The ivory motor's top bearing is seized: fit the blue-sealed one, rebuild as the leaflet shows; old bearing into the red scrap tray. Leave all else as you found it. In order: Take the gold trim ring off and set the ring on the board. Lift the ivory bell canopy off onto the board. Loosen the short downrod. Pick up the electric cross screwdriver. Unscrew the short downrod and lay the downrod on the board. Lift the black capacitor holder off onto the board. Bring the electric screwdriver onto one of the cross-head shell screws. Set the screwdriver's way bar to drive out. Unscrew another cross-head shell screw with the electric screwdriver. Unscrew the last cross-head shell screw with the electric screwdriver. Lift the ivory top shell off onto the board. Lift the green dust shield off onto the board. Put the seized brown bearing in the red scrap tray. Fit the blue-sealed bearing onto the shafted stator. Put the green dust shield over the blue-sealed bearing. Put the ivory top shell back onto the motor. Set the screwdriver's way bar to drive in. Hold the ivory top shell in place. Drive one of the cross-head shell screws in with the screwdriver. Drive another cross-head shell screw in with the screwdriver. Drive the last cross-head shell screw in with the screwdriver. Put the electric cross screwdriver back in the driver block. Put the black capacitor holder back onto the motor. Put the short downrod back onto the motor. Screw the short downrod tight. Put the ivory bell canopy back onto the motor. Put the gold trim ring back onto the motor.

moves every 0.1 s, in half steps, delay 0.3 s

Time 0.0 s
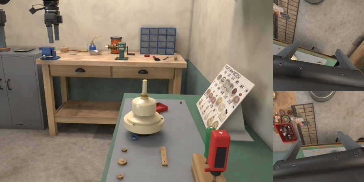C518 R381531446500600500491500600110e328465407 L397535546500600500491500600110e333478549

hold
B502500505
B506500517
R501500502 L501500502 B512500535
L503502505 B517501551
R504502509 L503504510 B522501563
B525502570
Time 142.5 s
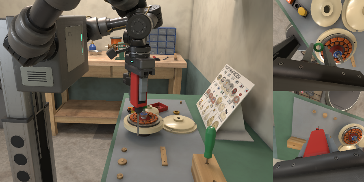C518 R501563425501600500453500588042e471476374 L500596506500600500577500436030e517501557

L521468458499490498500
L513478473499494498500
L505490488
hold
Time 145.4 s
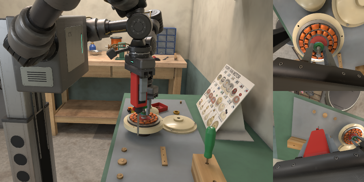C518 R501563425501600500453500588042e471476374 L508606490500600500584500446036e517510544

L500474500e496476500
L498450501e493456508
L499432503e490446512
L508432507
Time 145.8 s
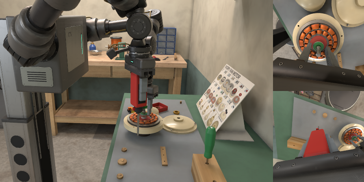C518 R501563425501600500453500588042e471476374 L508605490500600500584500446042e517509544

L521448512501500502505
L539482519
L556514526500500500510
L568540533
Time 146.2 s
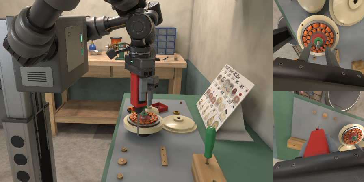C518 R501563425501600500453500588042e471476374 L509593491501600500584499446042e515500547

L579550536500498500504
L581554540
L583554541499500498505
L581552540e507532514
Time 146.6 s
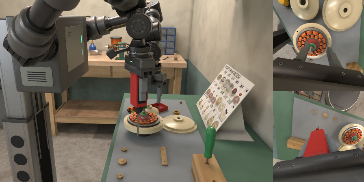C518 R501563425501600500453500588042e471476374 L519594495500600500584500446052e516501552

L582552539499500498504e506534508
L577548537e505534502
L565544532
L548532525
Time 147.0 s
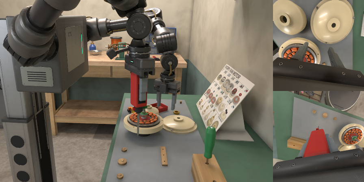C518 R501563426501600500453500588042e471476374 L538606505500600500585500447065e519510556

L530520514
hold
L503502501
hold
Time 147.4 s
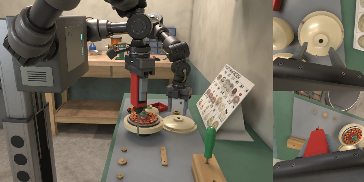C518 R501563426501600500453500588042e471476374 L550614510500600500585500447065e519515556

hold
L500506500
L500514500
L500526500
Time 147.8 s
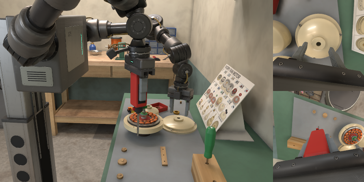C518 R501563425501600500453500588042e471476374 L551615511500600500585500447065e519516556

L500532500
L500528500
L498520501
hold
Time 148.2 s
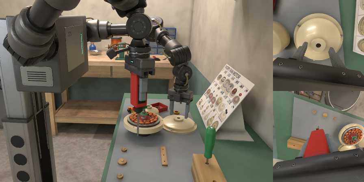C518 R501563425501600500453500588042e471476374 L551619511500600500585500447065e520518555

L500502500
hold
L500500500500500500472
hold
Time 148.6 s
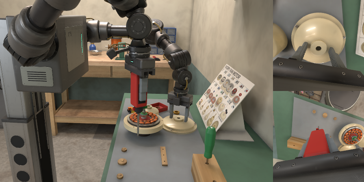C518 R501563426501600500453500588042e471476374 L551622511500600500585500447065e520522555

hold
hold
hold
hold
hold
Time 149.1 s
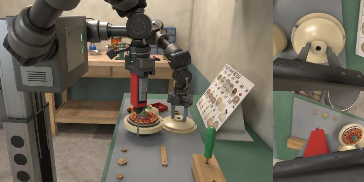C518 R501563425501600500453500588042e471476374 L552622511500600500585500447048e520522555

hold
L500488500
L500472500
L500446500
L498422501
L498402501
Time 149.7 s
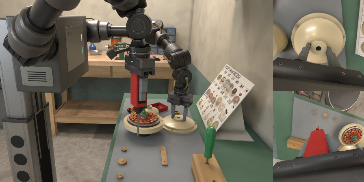C518 R501563425500600500453500588042e471476374 L552621511500600500585500447048e520522555

L498394501e489424505
L498392501e486422503
L496394497
L485408492
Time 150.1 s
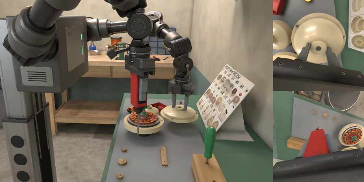C518 R501563426500600500453500588042e471476374 L552605511500600500585499447048e519512557

L468426485
L440458474
L419484464
L405500458
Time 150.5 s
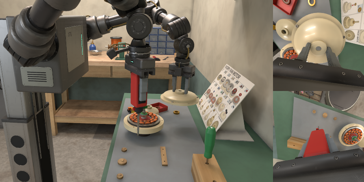C518 R501563425501600500453500588042e471476374 L550585510500600500585499447048e516497558

L403502455e496492479
L401502454
L403502455
L410502458
